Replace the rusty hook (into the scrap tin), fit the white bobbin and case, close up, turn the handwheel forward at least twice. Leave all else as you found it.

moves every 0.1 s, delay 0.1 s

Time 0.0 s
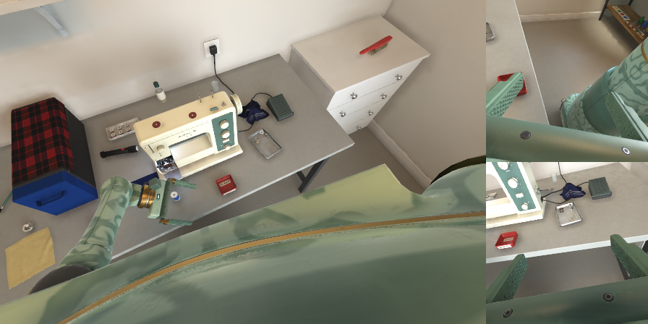C563 R570679311457538582588497548110e611589255 L458676301584554499496504400110e424606242 E480563

hold
R500496500502499499500 L496505503503500504500
R499491500506497498500 L490513507509500509500
R497483501512495496500 L478521513515500517500
R495477503516493495500 L465527518521501525500
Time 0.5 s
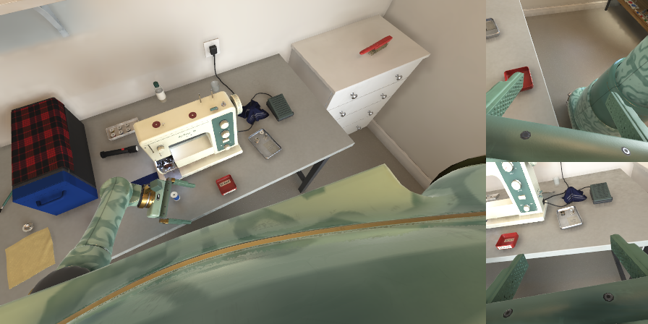C563 R569677311455535582586492550110e611588255 L456680303580560504496512401110e424607242 E480563

R490471506520491495500 L449528522525503531500
R486466509523489495500 L437524523527505535500
R482464511525488495500 L427516523528508539500
R479463512525488495500 L424507521526510540500
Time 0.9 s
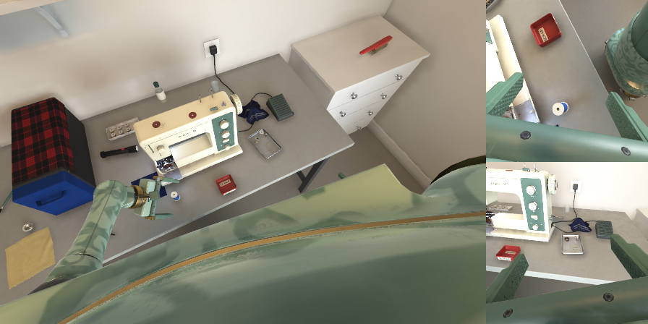C563 R565664314446515583577470556110e612588255 L434690313548584527478541412110e421607237 E480563

R477465512523489496500 L424496518523511539500
R476466513523489497500 L425487517522512539500
R475467512522488497500 L426479515520513540500
R475467511522488497500 L429471513518514541500
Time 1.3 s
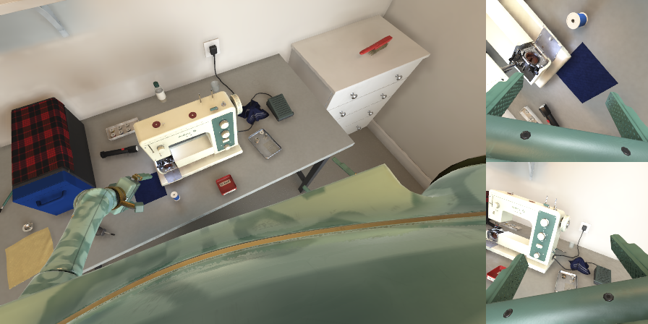C563 R555650319433492574566447553110e612588258 L403688320507585552440545434110e414607230 E480563

R474468511522489497500 L432463511516515542500
R474469511521489497500 L436457509514515542500
R474470511521489497500 L441450508512516543500
R473470510521489497500 L446444506511517545500
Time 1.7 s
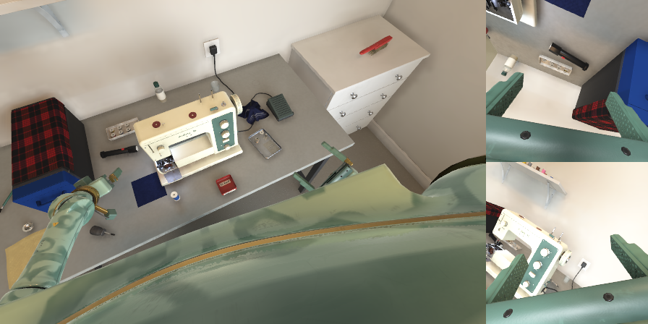C563 R545637324422476557555429544110e611588264 L376672325475566571411512457110e407605223 E480563

R473471510521489497500 L453439504510518546500
R474472510521489496500 L461438501508518545500
R474472511521490496500 L469436500507518546500
R474473511521490495500 L477437499505517546500
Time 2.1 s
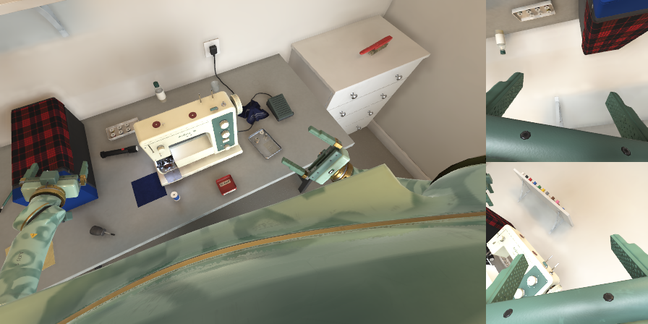C563 R534626328413466535545415528110e609588272 L358648327463534586412457479110e404604216 E480563

R475473511521491495500 L484438497504517546500
R476473511521491495500 L490439496503518546500
R476474511522492494500 L497443495502518546500
R476474512522493493500 L502447493501518546500
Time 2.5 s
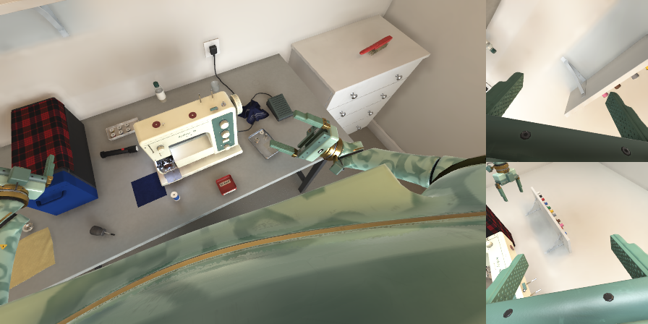C563 R523615333407465513536407506110e607587281 L352623325473508596453412494110e401602211 E480563

R477473514522494493500 L507452491500518547500
R479473515522495493500 L511456490499519547500
R480473516522496493500 L512461489499519546500
R481474516521497493500 L513466488498519545500
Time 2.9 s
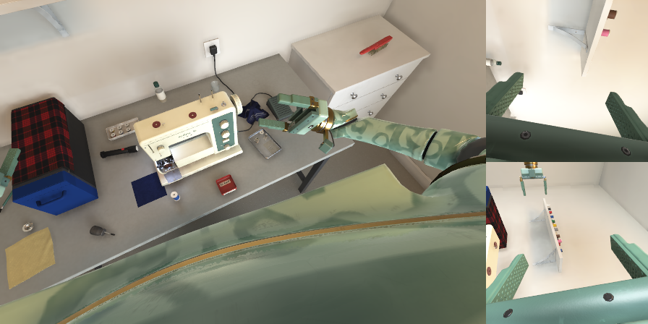C563 R514604339404474495527406478110e605583291 L356604322498498600518402498110e394596205 E480563

R482473517521498493500 L513470487496519545500
R484472518521499494500 L511475486495518545500
R485471519520500494500 L509478484495518545500
R486471519520500494500 L505479484494518545500
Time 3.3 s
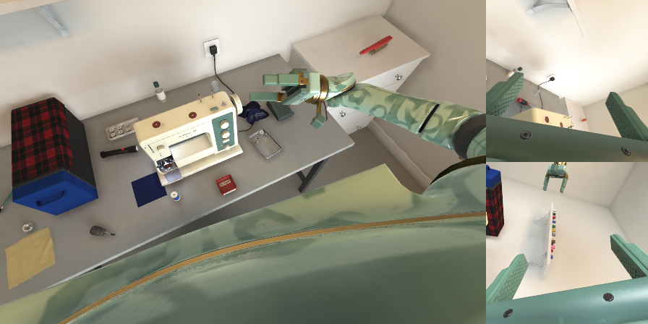C563 R506592346402486486519415451110e603578299 L361593316522510597573432491110e383585199 E480563

R488472518519501495500 L501480485493517543500
R490474516517502496500 L498480487493515540500
R492478514513503497500 L496481489495512533500
R495483510509502498500 L495482493497508524500
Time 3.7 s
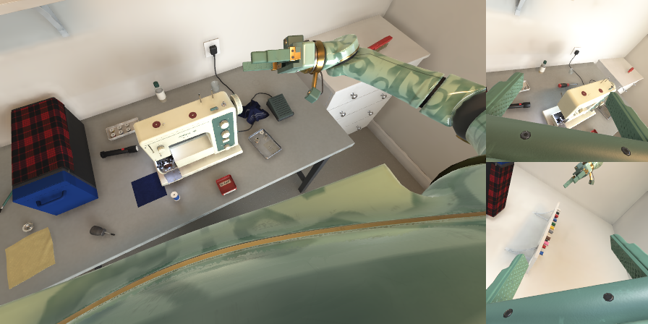C563 R501581354401497486512429431110e602573306 L361585310529535589595483475110e373567194 E480563

R497489506506501499500 L496488496498505515500
hold
L500499500
hold
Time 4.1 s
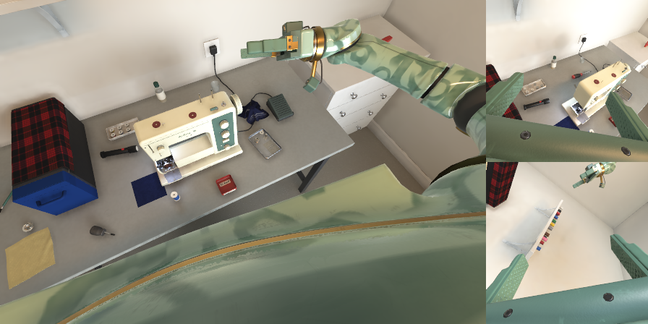C563 R500578356401500487510434425110e601571308 L359581309528542586595500469110e370558193 E480563

R500499499
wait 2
B500497501
B499492504
B498485506
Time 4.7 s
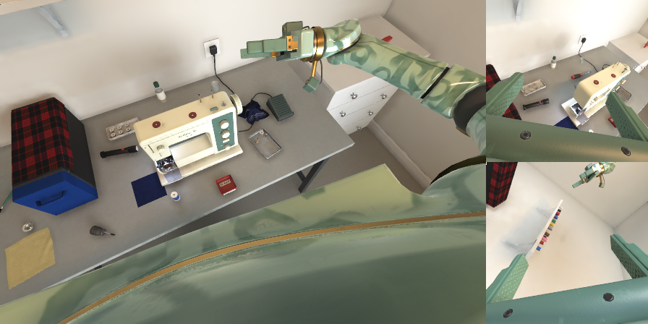C563 R500578356401500487510434426110e601571308 L359581309528542586595500470110e370558194 E480563

B497480509
B497474511
B496470513
B496465515
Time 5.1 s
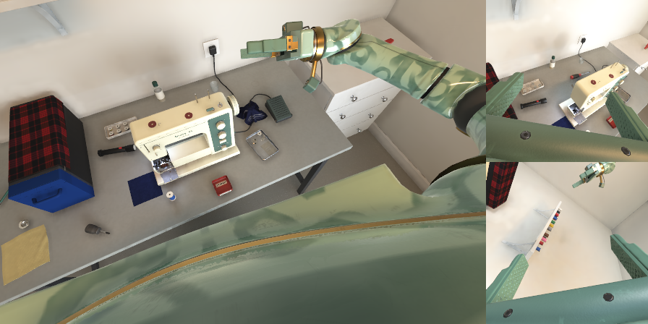C563 R500578356401500487510434426110e601571308 L359581309528542586595500470110e370558194 E480563

B495461517
B495457519
B494453520
B494451521
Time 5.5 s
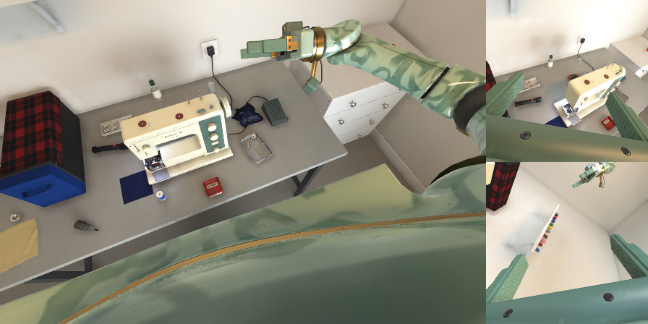C563 R500578356401500487510434426110e602571308 L359581309528542586595500470110e370558194 E480563

B494448522
B495448522
B494446523
R501500501 B494447523
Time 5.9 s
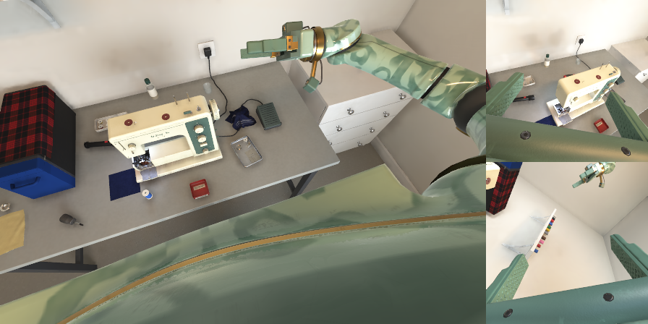C563 R500578356401500487510434426110e601571309 L359581309528542587595500470110e370558194 E480563

B494446523
B494447523
B494450522
B494452521
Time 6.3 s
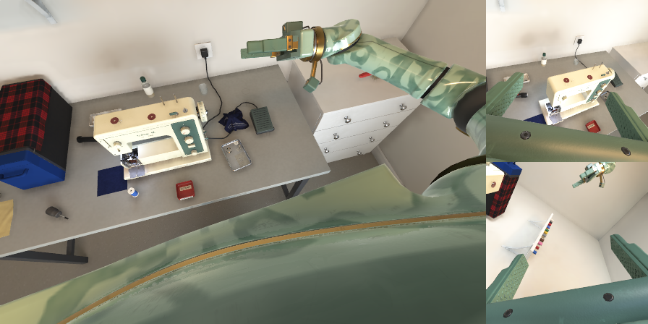C563 R500578356401500487510434426110e601571308 L359581309528542587595500470110e369558194 E480563

B495455519
B495459517
B496463516
B496467514
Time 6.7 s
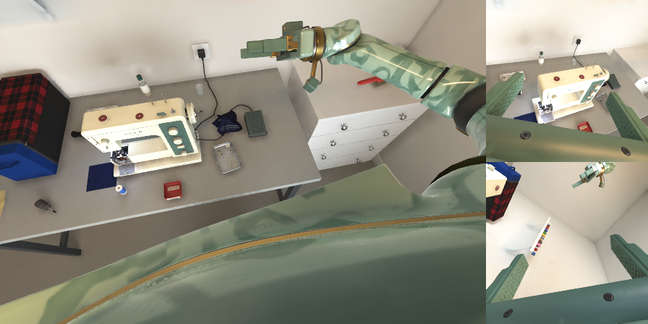C563 R500578356401500487510434426110e601571308 L359581309528542587595500470110e369558193 E480563

B497472512
B497477510
B498484507
B498490504
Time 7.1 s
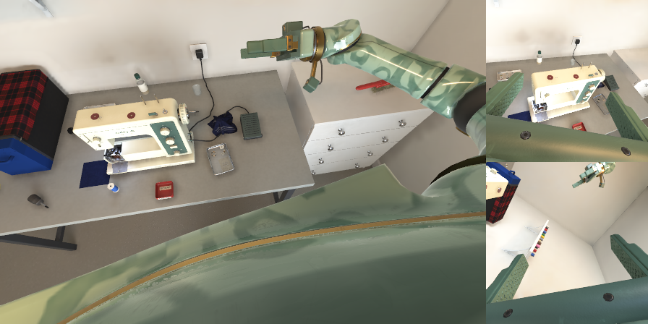C563 R500578356401500487510434426110e601571308 L359581309528542587595500470110e369558193 E480563

B499495502
hold
hold
hold
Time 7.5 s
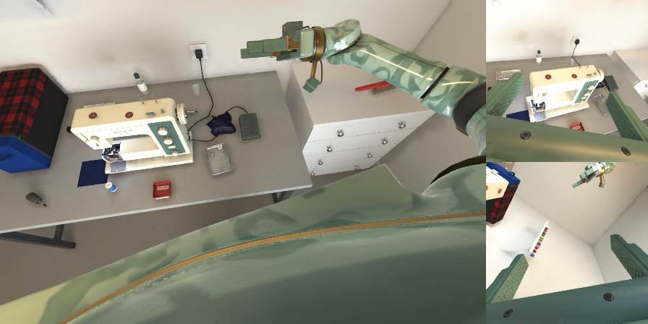C563 R500578356401500487510434426110e601571308 L359581309528542587595500470110e369558194 E480563

hold
hold
hold
R500502500 L500502500
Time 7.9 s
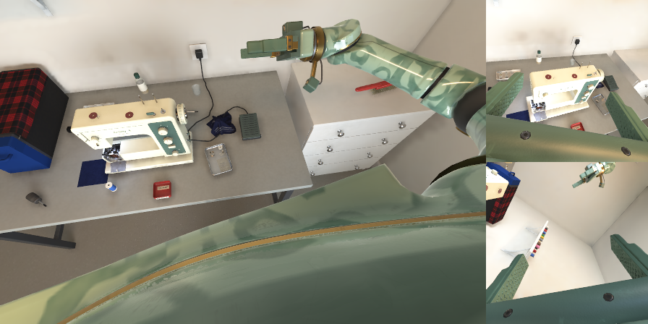C563 R500578356401500487510434426110e601571308 L359581309528542586595500470110e369558193 E480563

R500506500e500504501 L500506500e500505500
R500509499e501508501 L500509500e500510500
R500512500e501512501 L500512499e500513500
R500515500e501515501 L500515499e500515500
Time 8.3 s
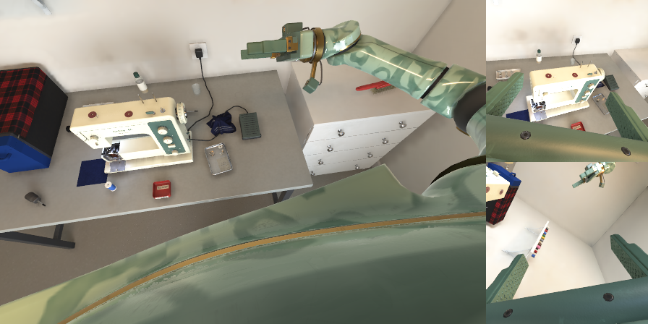C563 R500578356401500487510434426110e601570308 L359581309528542586595500470110e370559194 E480563

R500519500e501518501 L500519500e500519500
R500522499e501520501 L500522500e500522500
R500524500e500521501 L500524500e500523500
R501527500e500523500 L501527500e501524500
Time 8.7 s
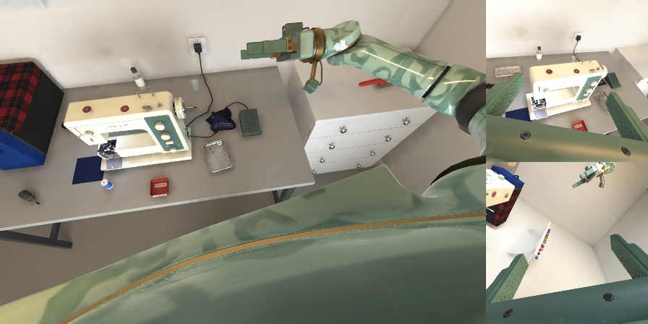C563 R500578355401500487510434426110e602570309 L359581309528542587595500470110e370558193 E480563

R501524500e500521501 L501524500e500523500
R500522500e501521501 L500522500e500522500
R500522500e501522501 L500522500e500522500
R500522499e501522501 L500522500e500522500
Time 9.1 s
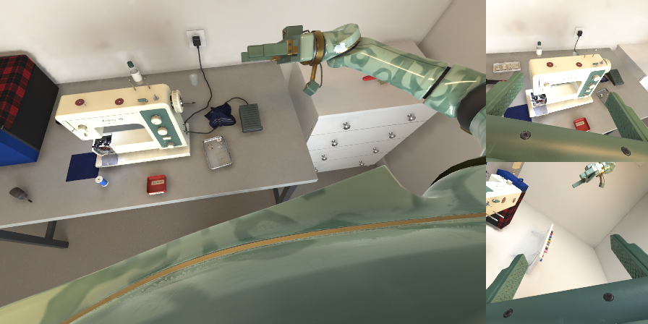C563 R500579355401500487510434426110e602570308 L360583308528542586595500470110e370559193 E480563

R500522500e501521501 L500522500e500523500
R500522500e501521501 L500521499e500522500
R501523500e501522501 L500522499e500522500
R501523499e501522501 L500523500e500523500
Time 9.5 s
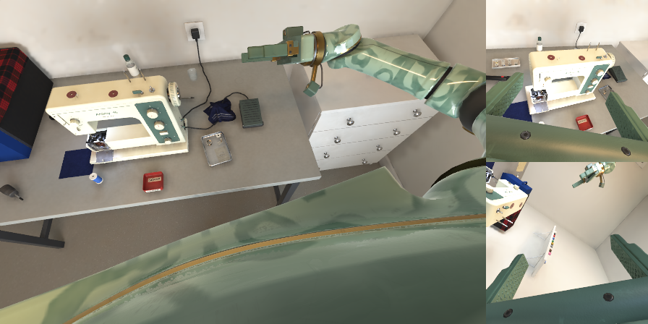C563 R501579354401500487510434426110e602569308 L360583307528542587595500470110e370559192 E480563

R500521500e501521501 L500521500e500523501
R500520500e501521501 L500520500e500522500
R500522500e501522501 L500522500e500522500
R500522499e501521501 L501522500e500522501
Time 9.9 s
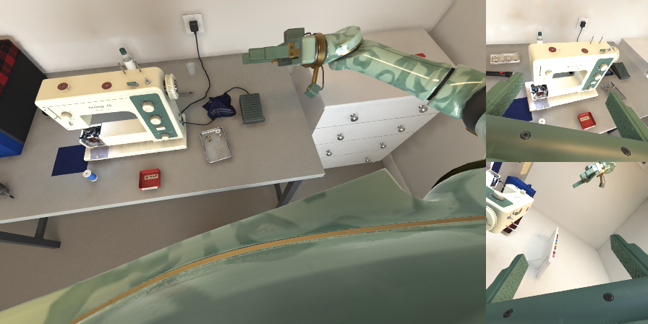C563 R501579353401500487510434426110e603569307 L360583306528542587595500470110e371559191 E480563

R500521500e501520501 L501521500e500522500
R500520500e501520502 L500520500e500522500
R500522500e501521502 L500522500e500523501
R500522500e501521501 L500522500e500523501
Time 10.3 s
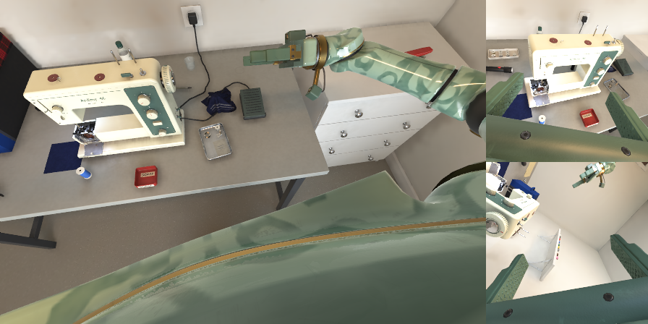C563 R502580352401500487510434426110e604569306 L361583305528542587595500470110e371559189 E480563

R500521500e501520501 L500522500e500523500
R500520500e502520502 L500521499e500522500
R500522499e502521502 L501522499e500524500
R500524500e502523502 L501523500e501526501
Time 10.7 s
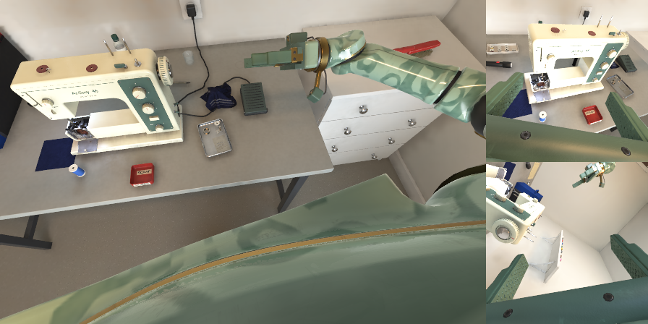C563 R502580350401500487510434426110e605568305 L361583303528542586595500470110e372560188 E480563

R501524500e501523502 L500524500e501526501
R501521500e502521502 L500522500e500524501
R500521499499500500500e502521502 L500521500e500524501
R500522500e502521502 L500522500e501525501
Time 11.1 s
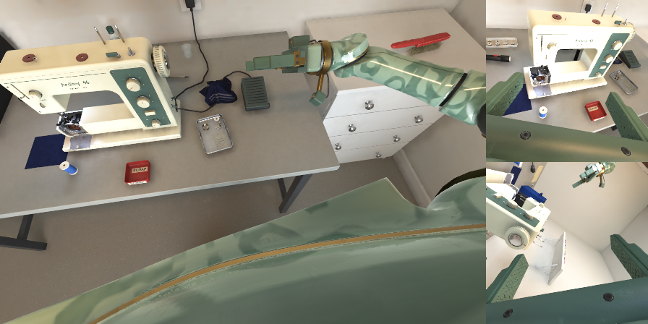C563 R503580347401500487510434426110e607568303 L362583300528542586595500470110e373560185 E480563

R500522500500500500500e501521502 L500522500e501525501
R500521500e502520502 L500521500e501524501
R500521499e502520502 L501521499e501524501
R500520500e502519503 L500520500e501524501
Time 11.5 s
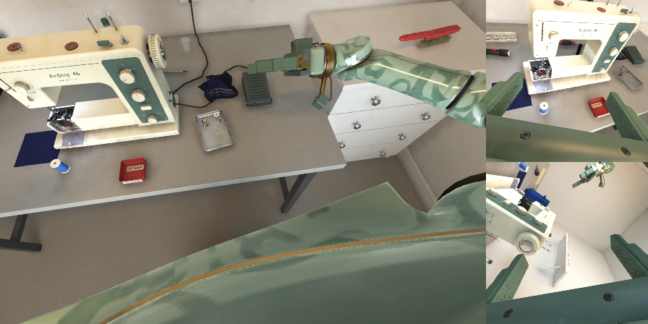C563 R504580345401500487510434426110e609567302 L363583298528542587595500470110e375561183 E480563

R500521500e502520503 L500521500e501524501
R500522500e502520502 L500522500e501525501
R501521499e502520502 L501521499e502525501
R501520499e502519502 L501519499e502524501
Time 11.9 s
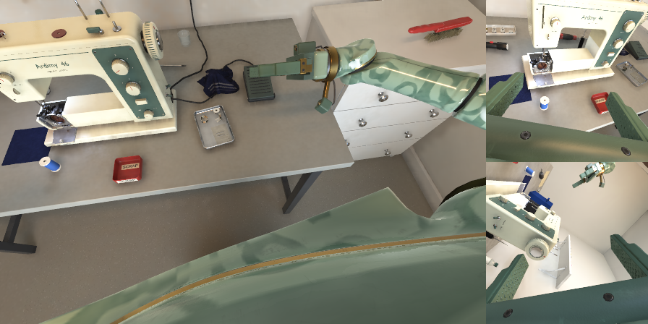C563 R505579342401500487510433426110e611566299 L364583295528542586595500470110e376562180 E480563

R500520500e502518503 L500520500e501524502
R500520500e502518503 L500520500e501525502
R500518499e503518503 L500518500e502525502
R501516499e504517503 L501516499e501524501
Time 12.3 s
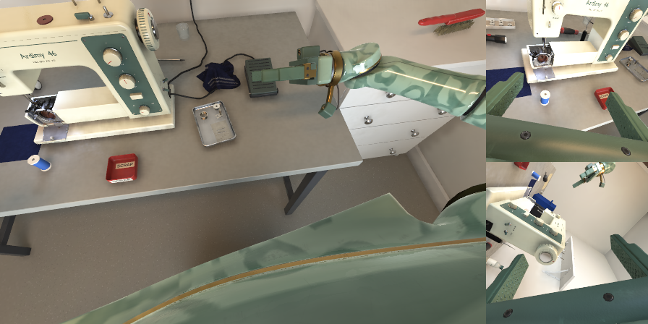C563 R506579338401500487510433426110e613565297 L366582291528542587595500470110e378563177 E480563

R501512499e503513503 L501512499e501520501
R500508500e502508502 L500508499e501514501
R500504499 L500504499e501508501
Le501504501
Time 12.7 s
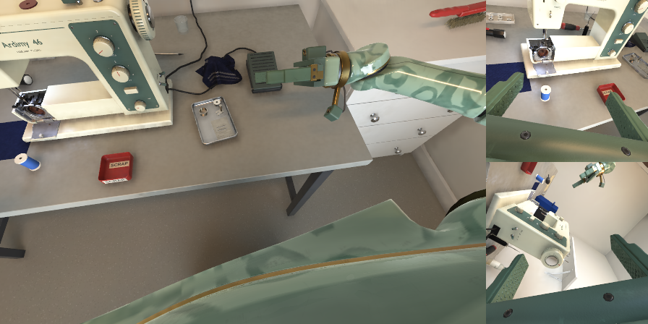C563 R508576335401500487510433426110e615562295 L367580287527542587595500470110e380564174 E480563

hold
hold
L500501500
hold
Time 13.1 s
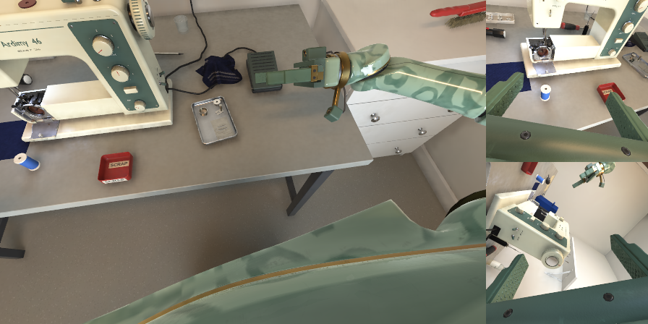C563 R508577334401500487510434426110e615563295 L367580287528542587595500470110e381565174 E480563

E501498
E513481
E531453
E550424
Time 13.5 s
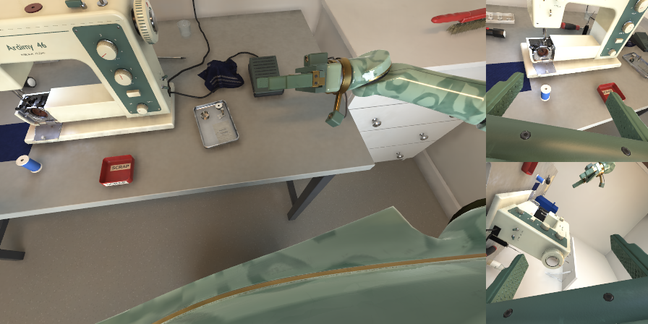C561 R510577334401500489508434426110e617563292 L368581290530542586595500468110e379565176 E481561

E559411
E553421
E534449
hold
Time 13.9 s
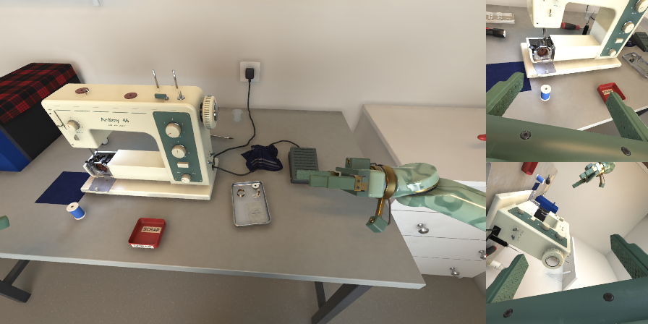C542 R532584324401500512492434426110e627569259 L384587313548542577585500447110e369571199 E494542

hold
hold
hold
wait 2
R493497511506500499500 L502509512499498499479
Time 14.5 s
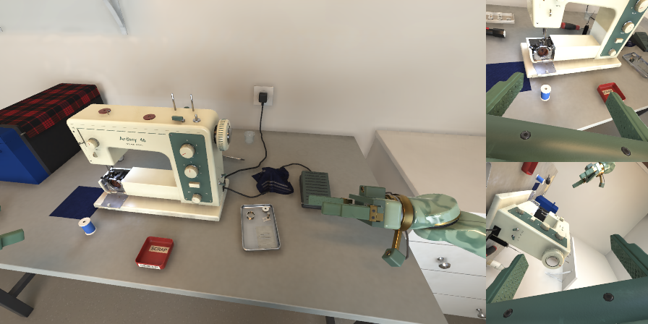C539 R535585322401500515489434426110e628571254 L387588316551542575583500444110e368573203 E496539

R486493523512500498500 L505518525499495498460
R480491533515500498500 L506526536498490499461
R477490536516500498500 L505529540498486500475
R477489537517500498500 L504529540499483500500e494495531
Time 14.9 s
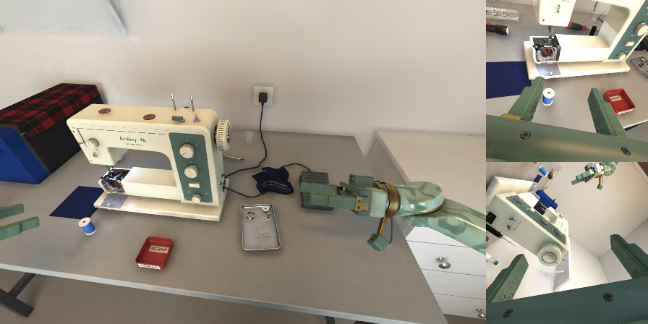C539 R530583330401500515488445418110e623575261 L389594325546543578587497450059e367572210 E496539

R477490536517501497500 L503528537500482501500e499504530
R478491535517501497500 L503524533501483502500
R479490535517501497500 L503521531502484502500
R478490536517500498500 L501521532502486501500
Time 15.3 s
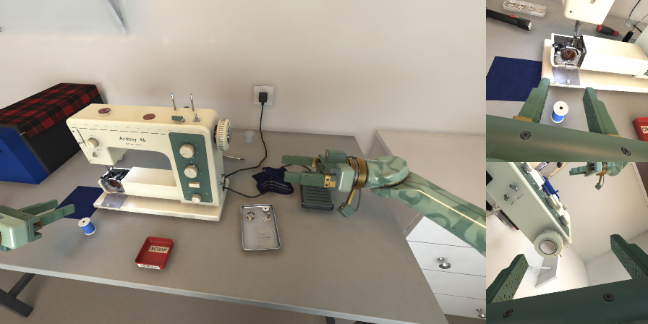C539 R521578345401500515486466407110e612578275 L390606341526544586596498472045e366574222 E496539

R477490537517500498500 L500522535501491501500
R475490536517501497500 L500522535
R473490534515501497500 L500519532
R470493525511501498500 L500513521500499500500
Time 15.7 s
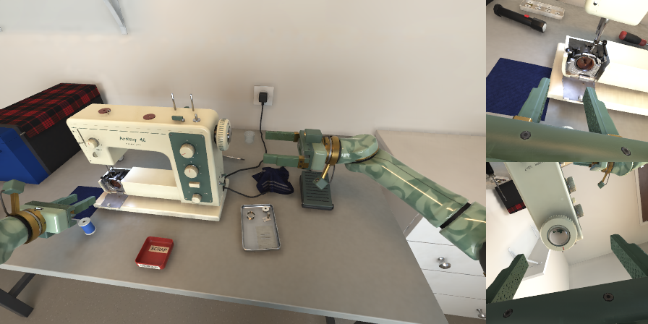C539 R512574361401500514486491401110e598577288 L391615355514543589599500484045e376589233 E496539

R468497514 L500506509
R476499505
R489499501
hold
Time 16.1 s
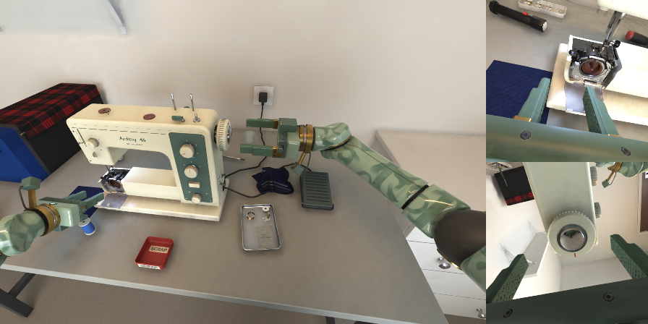C539 R500573368401500514486500401110e586575295 L391618361514543589599500485045e379591239 E496539

R501500499
hold
hold
L500499499
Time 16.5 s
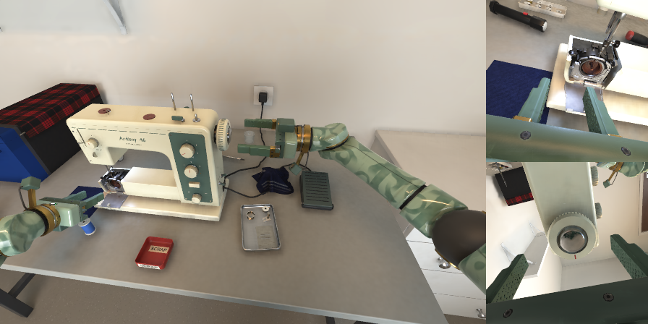C539 R499573368401500515485500401110e586575295 L391618360514543589599500485045e379591239 E496539

hold
L499499499
hold
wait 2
R488499499500500500491
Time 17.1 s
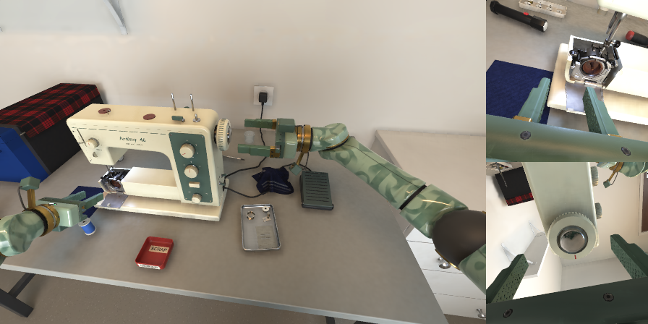C539 R499573368401500515485500401110e586575295 L391618360514543589599500485045e379591239 E496539

R476499499500500500482
R469499498
R472499499
R483499499
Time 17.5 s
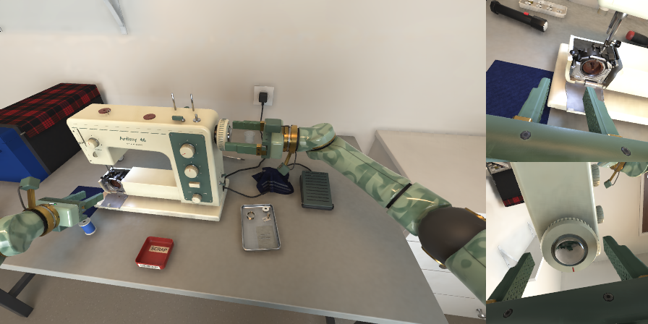C539 R490573368401500515485500401092e581576297 L391618360514543589599500485045e379591239 E496539

R494500499
R500500499
R500499499500500500460
R500499499500500500460
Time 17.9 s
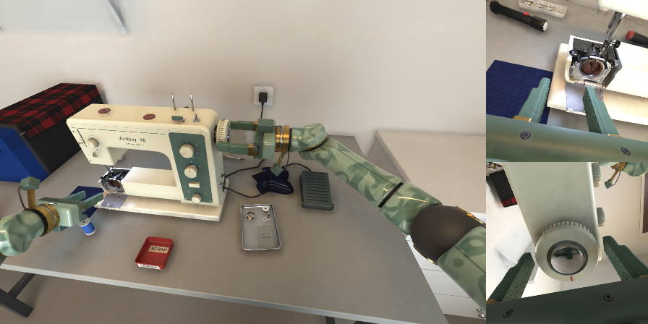C539 R487573368401500515485500401092e578576298 L391618360514543589599500485045e379591239 E496539

R500500499500500500460
R500500500500500500490
R500500500504500500490
R500500500520500498490
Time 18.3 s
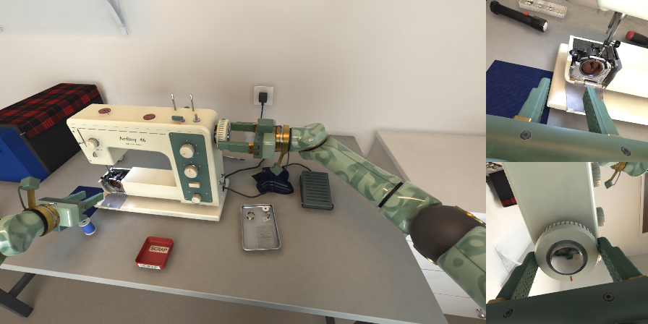C539 R487573368401500515485501401078e578576298 L391618360514543589599500485045e379591239 E496539

R500500500537500495500
R500500500547500494500
R500500500549500493500
R500500500549500493500
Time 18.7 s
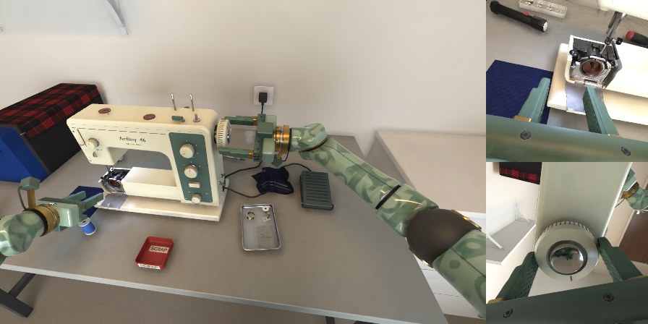C539 R487573368401500515487551415079e577577297 L391618360514543589599500485045e379591239 E496539

R500500500550500493500
R500500500549501493500
R500500500549501493500
R500500500549501493500
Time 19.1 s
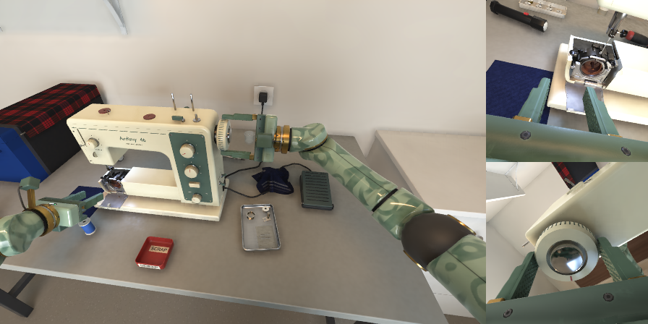C539 R487573368401500514495595468078e576579297 L391618360514543589599500485045e379591239 E496539

R500500500549501493500
R500500500549501493500
R500500500549501493500
R500500500549501493500
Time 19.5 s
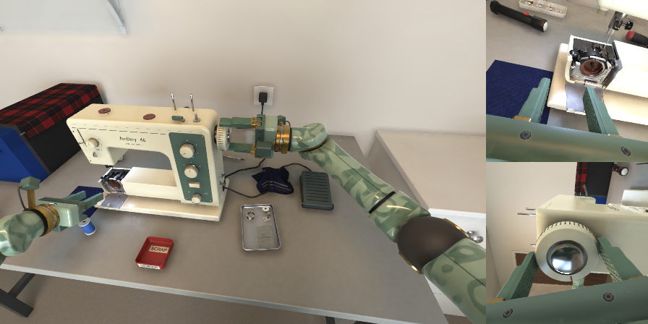C539 R487573368401500514505593537078e574581296 L391618360514543589599500485045e379591239 E496539

R500500500546501493500
R500500500529501495500
R500500500511501498512
R500500500502501499500
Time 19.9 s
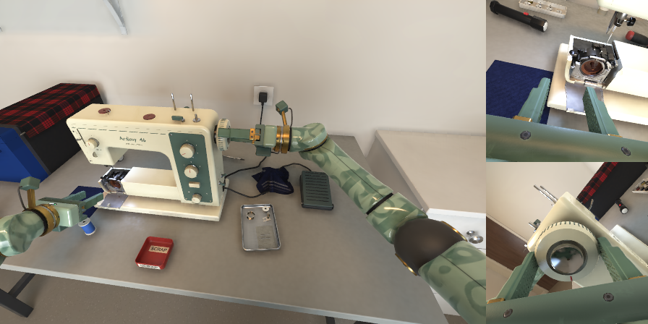C539 R487573368401500514511561578078e573582296 L391618360514543589599500485045e379591239 E496539

hold
hold
R503499499500501500508
R514499498
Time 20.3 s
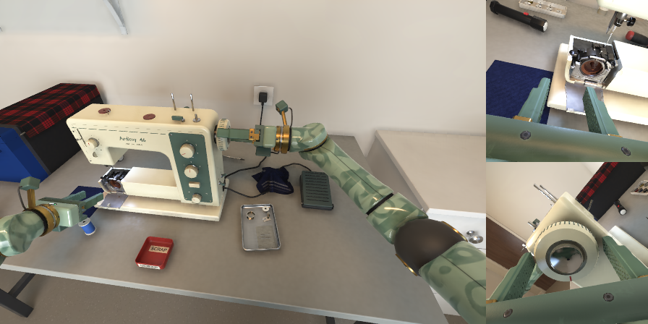C539 R487573368401500515512561579098e573582296 L391618360514543589599500485045e379591239 E496539

R527499496500500500507
R534499495
R531500495
R519500497
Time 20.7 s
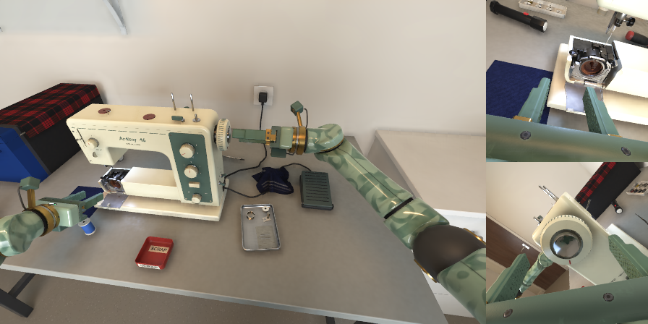C539 R498573367401500515512561579105e580583293 L391618360514543589599500485045e379591239 E496539

hold
hold
hold
L499501507
